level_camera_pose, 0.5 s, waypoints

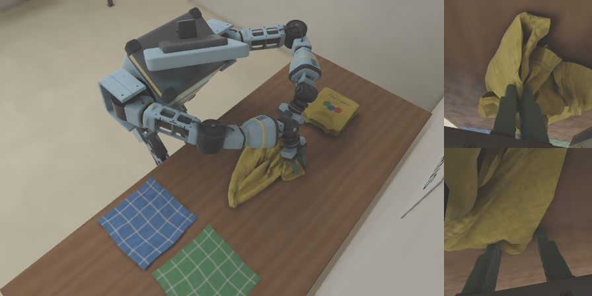R 365 1104 757, 38 87 -31, 64 -1 76, 41. L 282 1055 894, -43 83 -36, 64 0 -77, 6. Base. Camera 1903, 3 79 61, 100 -4 0
R591776439538587469564499576041 L571764473457583464564500423006 B500500500

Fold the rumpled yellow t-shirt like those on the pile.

R591776439538587469564499576044 L571764473457583464564500423007
